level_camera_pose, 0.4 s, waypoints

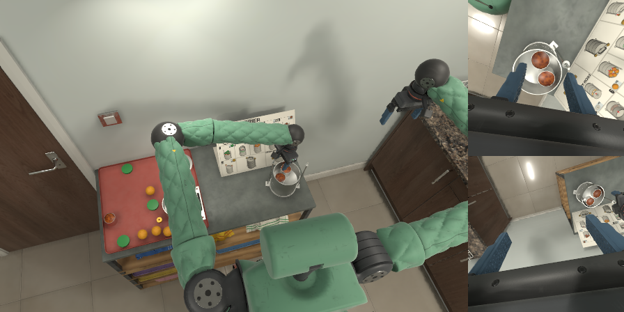R 594 916 699, 0 100 0, -97 0 -23, 110. L 252 1330 751, -10 99 -5, -46 0 89, 56. Base. Camera 1611, 3 86 51, 100 -3 0
R648729425500600500403500477110 L563833438490599495454500589056 B500500500

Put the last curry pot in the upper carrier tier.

L527836429492599492431500572056
